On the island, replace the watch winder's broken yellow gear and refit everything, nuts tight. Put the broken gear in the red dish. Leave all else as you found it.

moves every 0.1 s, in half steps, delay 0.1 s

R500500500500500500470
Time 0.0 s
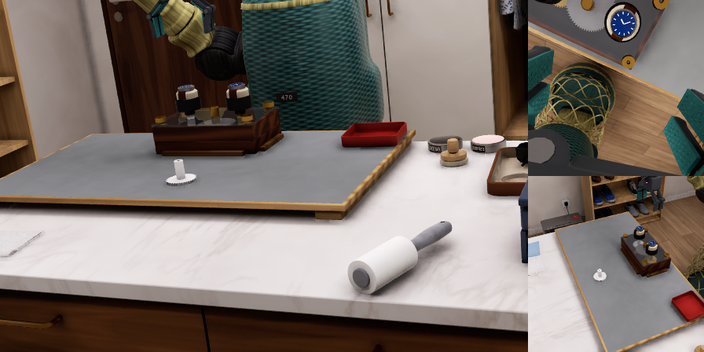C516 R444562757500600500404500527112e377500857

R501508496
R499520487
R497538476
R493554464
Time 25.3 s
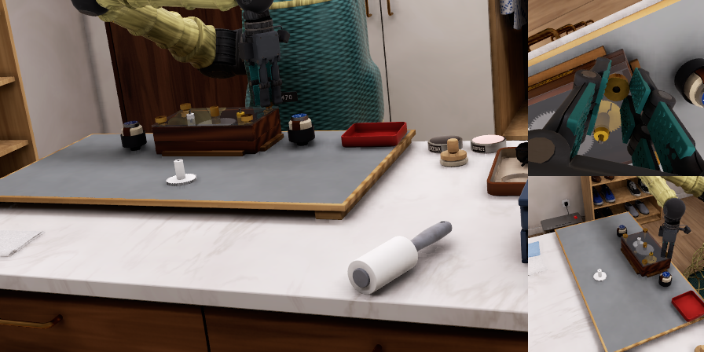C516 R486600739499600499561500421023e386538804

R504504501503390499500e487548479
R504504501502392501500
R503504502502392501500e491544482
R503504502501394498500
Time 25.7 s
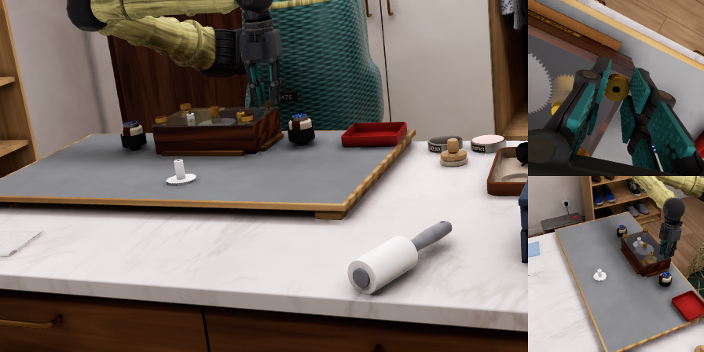C516 R486600739499600499600501491023e383546800

R503504502503394499500e494542484
R503504502502396501500
R503504502500398500500e495540487
R503504502500410500500
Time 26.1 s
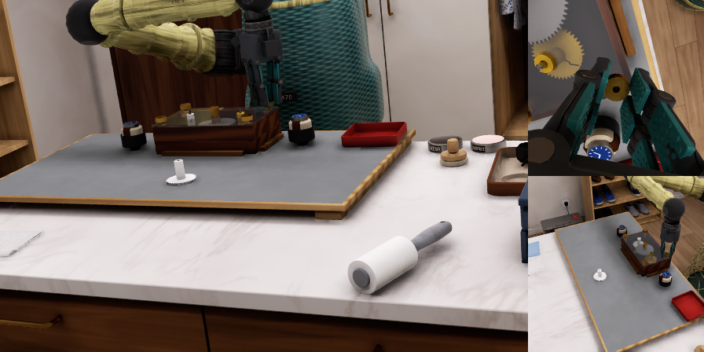C516 R487599739500600499577501564023e382554798

R502504501503448499500
R502504501503482499500
hold
hold
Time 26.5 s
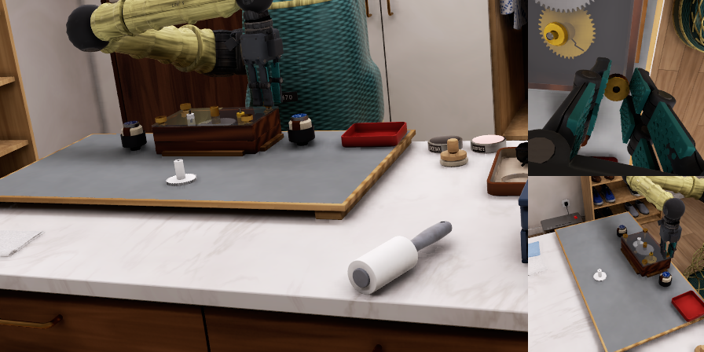C516 R487599739500600500560500580023e382556797

R502504501500500500513
hold
R502504501
hold
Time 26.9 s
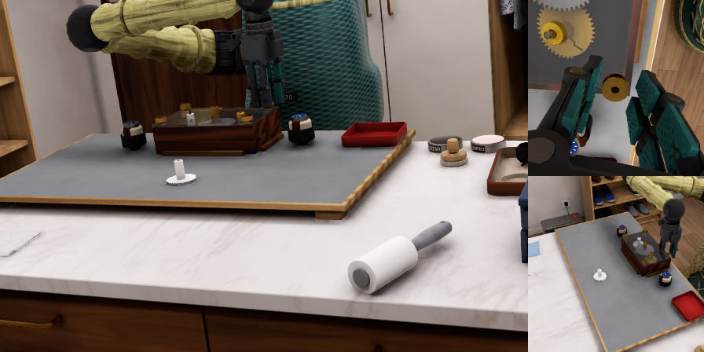C516 R487600739500600500560501580036e382556797

R500500500500512500500
R500498500500552500500e499490504
R500498500500586500500
R502500501500600500500e502470511
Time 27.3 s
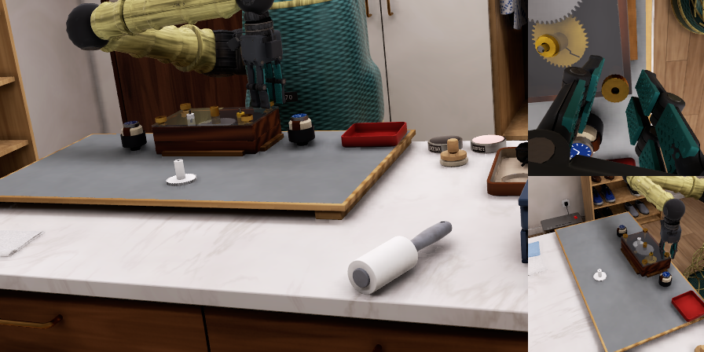C516 R487600739500600500584500554036e383553798

R502498501498602499500
R500498500498602499500e503468514
R500498500500602500500
R501500498500602500500e508464513
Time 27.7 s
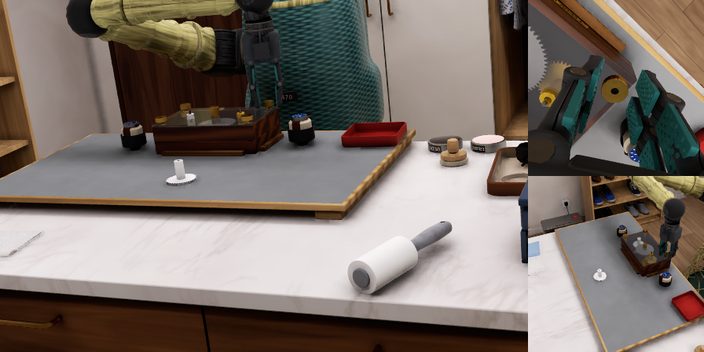C516 R487600739500600500598500478036e384546801

R501498498500604500500
R500500500498606499500e509462516
R499500502498606499500
R500500500500606500500e512460518
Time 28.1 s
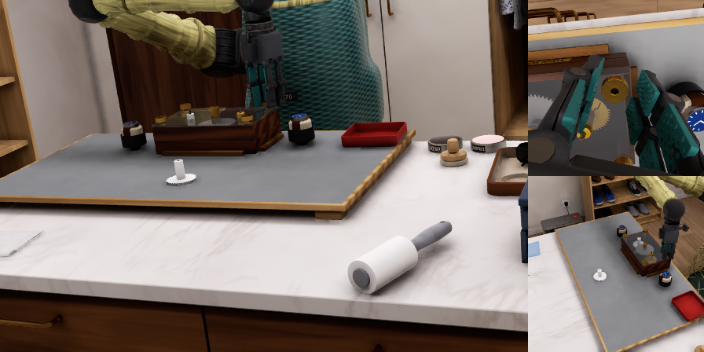C516 R487600739500600500552500415036e386537804

R502498501500606500500
R502498501500606500500e517458518
R502496501498606499500
R500500500498608499500e520456521
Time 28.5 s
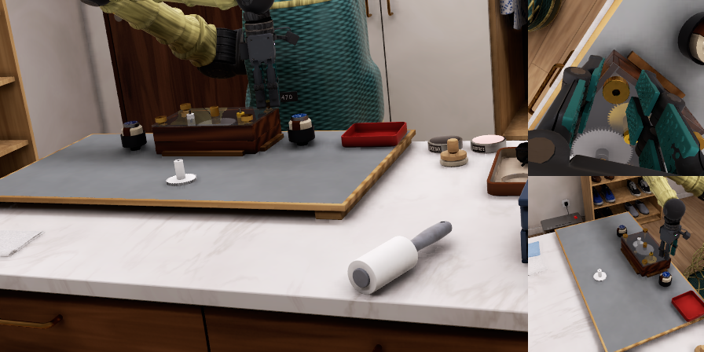C516 R487600739500600500474500404036e390527808

R500500500500608500500
R500500500501608498500e529452522
R500498500498610499500e530452523
R500498500500612500500
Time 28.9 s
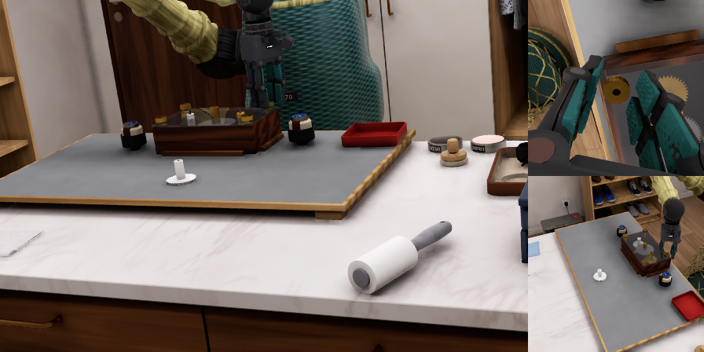C516 R487601739500600500411500455036e396516813

R500498500500612500500e543446526
R502498501500612500500
R500498500498612499500e550448529
R500498500498614499500
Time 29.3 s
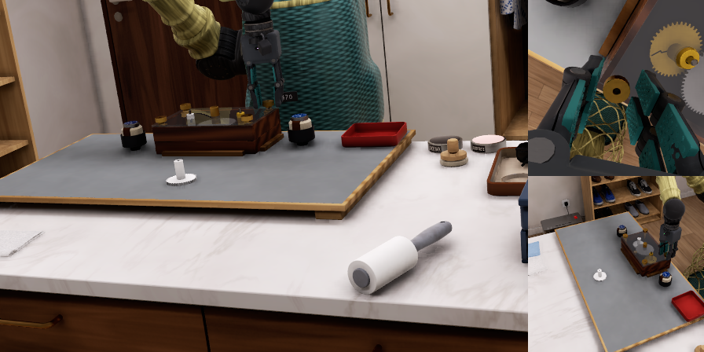C516 R487600739500600500408500539036e406504820

R500498500500616500500e564446531
R502498501500616500500
R502498501498616499500e577450533
R500498500498616499500
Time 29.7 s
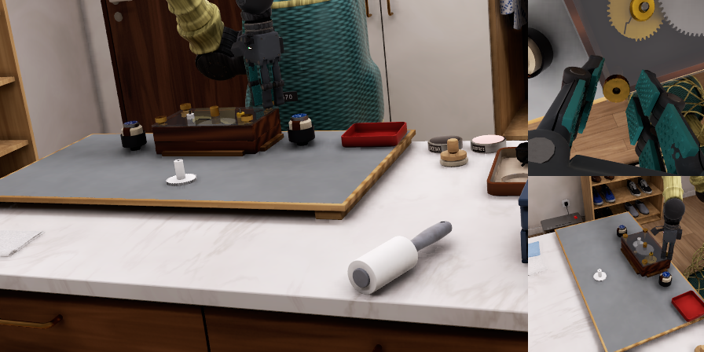C516 R487600739500600500472500596036e422492827

R500498500500616500500e587460532
R501498498500616500500
R500500500498602499476e585470528
R500498500498558499500
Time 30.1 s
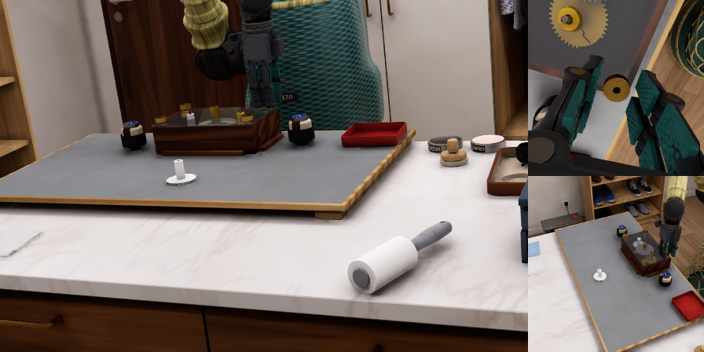C516 R487600739500600500554500584032e441484834

hold
R500500500
R500500500499484502500
R500500500501440503500e447518481
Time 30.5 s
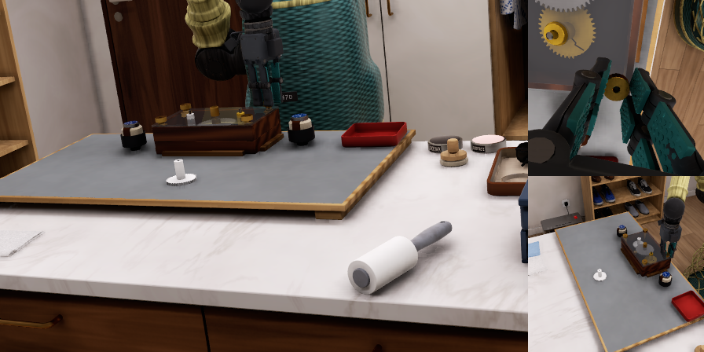C516 R487600739500600499557500582023e442484835

R500502500502400501500
R500502500501384498500e401540467
R500502500501380498500e401548465
R500502500503380499500e408552462
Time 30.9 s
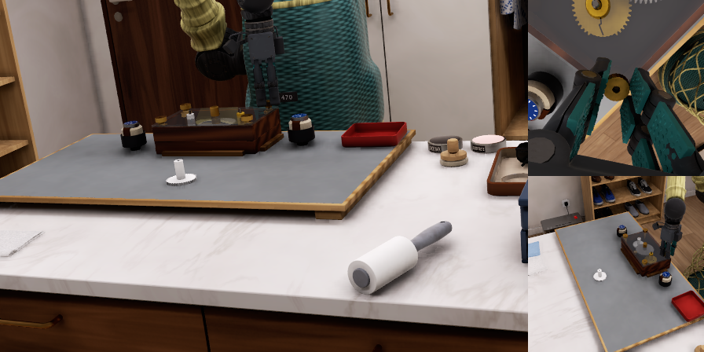C516 R487600740500600499479500598023e424492828

R500502500502380501500e415556462
R501502498502382501500
R501502498503382499500e428560464
R501502498503384499500
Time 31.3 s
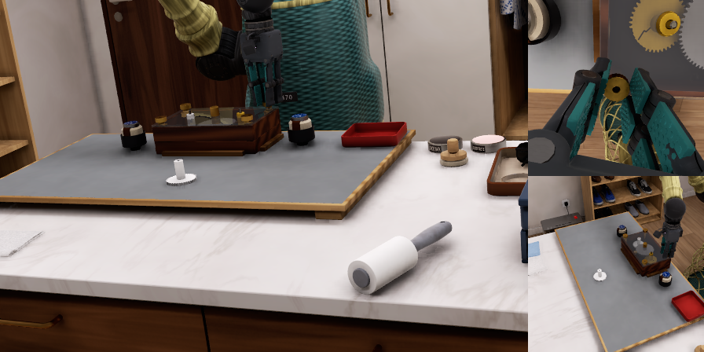C516 R487600740499600500410500545023e408503821

R501502498501386498500e443560466
R501504498500388500500e447562467
R501504498500386500500
R501504498500386500500e461558471
